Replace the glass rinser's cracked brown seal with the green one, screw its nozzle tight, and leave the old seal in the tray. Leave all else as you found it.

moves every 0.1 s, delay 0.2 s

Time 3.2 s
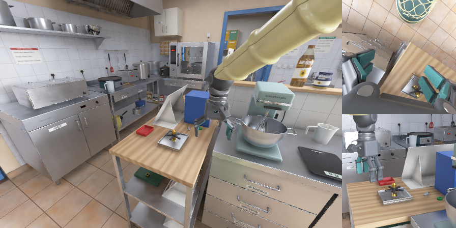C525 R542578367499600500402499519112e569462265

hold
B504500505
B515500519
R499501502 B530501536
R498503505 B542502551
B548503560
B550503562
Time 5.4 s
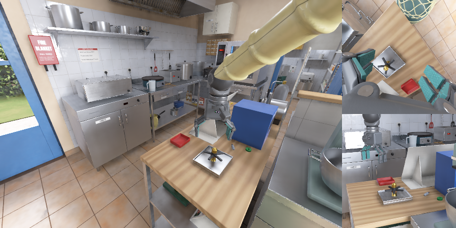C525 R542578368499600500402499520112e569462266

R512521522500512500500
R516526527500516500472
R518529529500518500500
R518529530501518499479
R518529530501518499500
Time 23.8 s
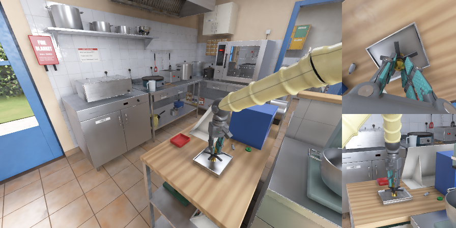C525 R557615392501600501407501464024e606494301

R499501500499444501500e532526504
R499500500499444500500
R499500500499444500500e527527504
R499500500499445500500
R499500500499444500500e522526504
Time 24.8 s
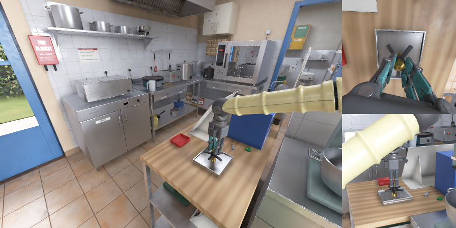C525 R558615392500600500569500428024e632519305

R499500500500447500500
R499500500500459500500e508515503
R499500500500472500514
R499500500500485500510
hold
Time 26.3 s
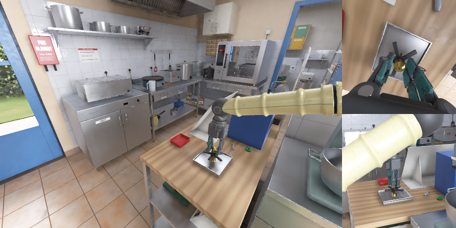C525 R558615392500600500557500418034e631518305

R499499500500556500500
R499500500501555500500e482479497
R499500500501556499500
R500500499500556500500e477477497
R499499500500555500500
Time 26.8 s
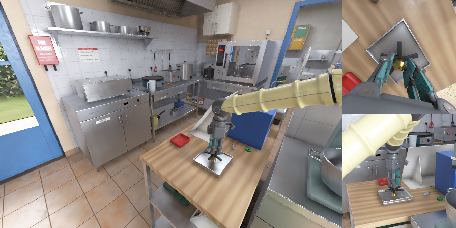C525 R557615392500600500458500409034e621507303

R500499500500556500500e474478497
R500499500500556500500
R500500500500555500500
R500500500500555500500e465478497
R499499500501555500500
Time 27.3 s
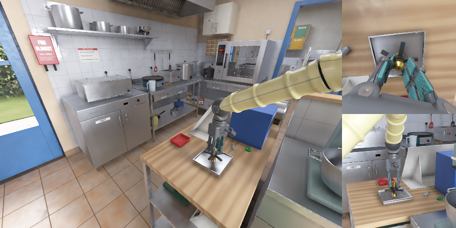C525 R557615392500600500402500479034e606494302

R500500500501556499500e462480498
R500499500500555499500
R500499500500555500500
R499500500500555500500
R499499499501555500500e456489498
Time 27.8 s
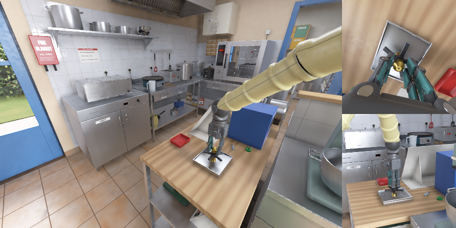C525 R557616392500600500440500580034e585484300

R500499499500555500500
R501499500500556500500
R500499500500555500500e453495500
R499500500500555499500
R500499500501554499500e454500500
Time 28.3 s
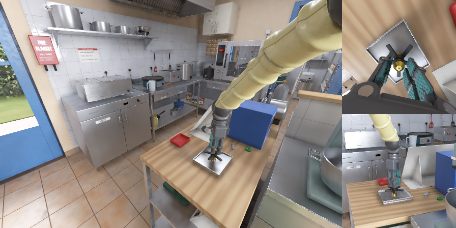C525 R557615392499600500528500596034e561480300

R500499500501544500500
R500500499500530500500
R500500499500516500500
R499500500
hold
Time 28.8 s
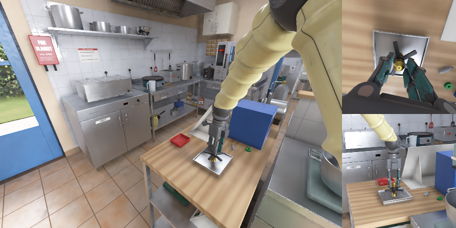C525 R557615392500600500583500556034e544480299

R500500500500500500482
hold
R500500500
hold
hold
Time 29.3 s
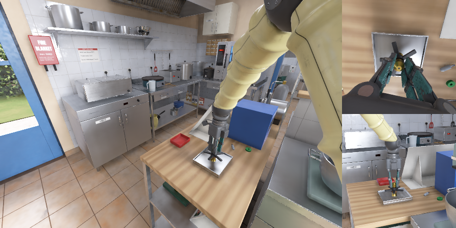C525 R557615392500600500584500555024e543480300

hold
R500500500500487500500
R500500500500473500500
R500500500499459500500e536498500
R500501500499450500500
R500501500499445500500
R500501500499445501500e550504501
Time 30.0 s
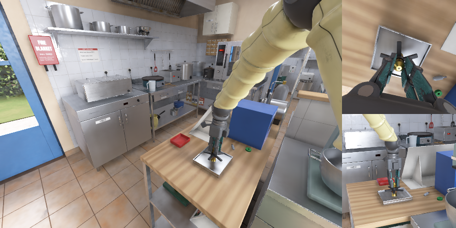C525 R557615392501600500542500591024e556479299

R500501500499444501500
R500501500499445501500e551510502
R499501500499444500500
R499501500499445500500e548516503
R499501501499445500500
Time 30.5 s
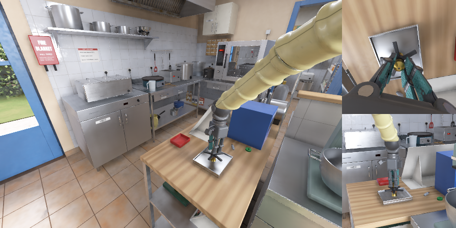C525 R557615392500600501452500588024e581483300

R499501501499444500500
R499501501499444501500e543522504
R499501501499445501500
R499501500500445501500e539524504
R499501500500444501500
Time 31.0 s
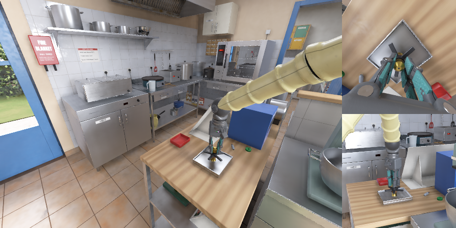C525 R557615392500600500400500504024e603492301

R499501500499444501500e534527505
R499501500499444500500
R499501500499444500500e529527504
R499501500499444501500
R499501500499444501500
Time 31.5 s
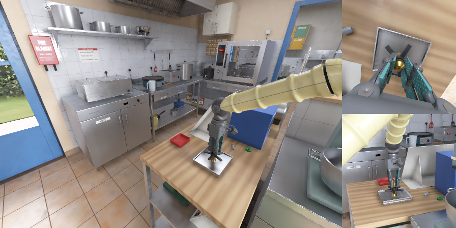C525 R557615392501600500445501417024e620505303

R499501500499444500500e521524504
R499500500499444500500
R499500500499444500500e517524504
R499500500499444500500
R499500500499445500500e514521504
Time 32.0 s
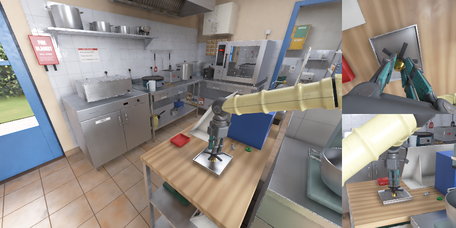C525 R558615392500600500544500410024e631517304

R499500500499446500500
R499500500499448500500e510518503
R499500499500458500500
R499500499500471500515
R499500500500485500510
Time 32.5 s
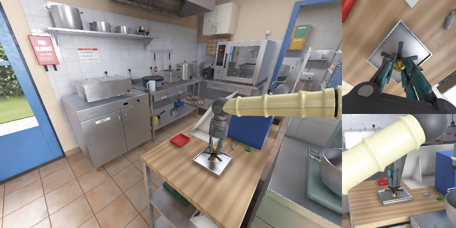C525 R558615392500600500600500493024e637527306

hold
hold
R500500499500502500500
R500500499500511500500e499499500
R499499500500524500500
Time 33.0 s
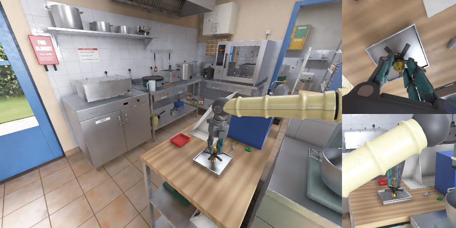C525 R558615392500600500600500506034e637527306

R499499500500538500500e493489500
R499500500500547500500
R500500500500553500500e489483498
R500500500500555500500
R499500500500556500500e486480497
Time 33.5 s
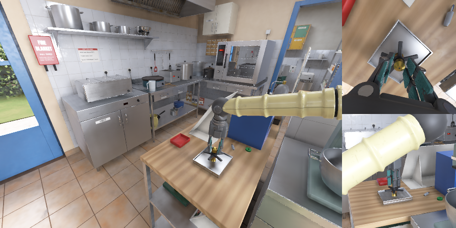C525 R557615392500600500585500448034e633522305

R499499500500555500500
R500499500500555500500e484479497
R500500500500555500500
R500500500500555500500e480478497
R499500500500556500500e478478497
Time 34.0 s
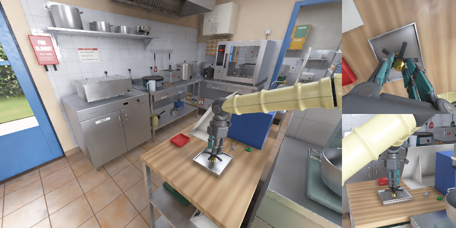C525 R557615392500600500488500401034e625510304

R499499499500556499500
R500499499500556499500e473476496
R499499500501555500500
R500500500501555500500e470478497
R500500500500555500500
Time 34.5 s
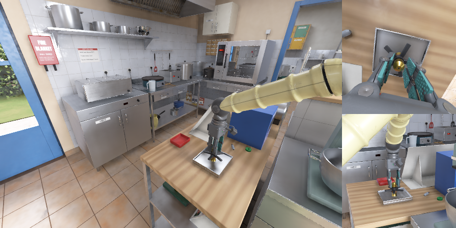C525 R557615392500600500413500450034e611498302

R500500500500556500500e464479498
R500500500500556500500
R500499500500555500500e460481497
R500499500500555499500
R500499500500555499500e457485498
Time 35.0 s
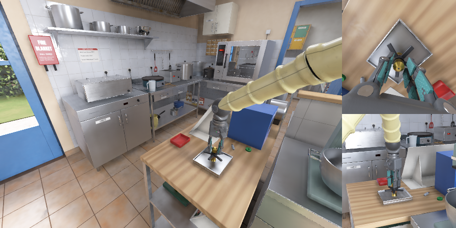C525 R557615392499600500418500558034e591487300

R499499500501555500500
R500499499501555500500
R500499499500556500500e454492499
R499499500500556500500
R500500500500555500500e454497500
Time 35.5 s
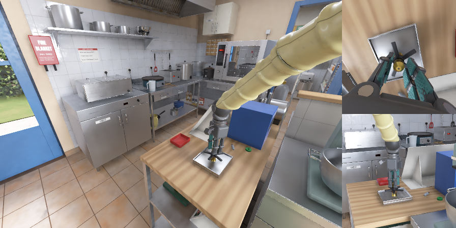C525 R557615392500600500497500600034e567480299

R500499500500554499500
R499499500500544499500e463501500
R499500500500530500500
R501501499500516500500
hold
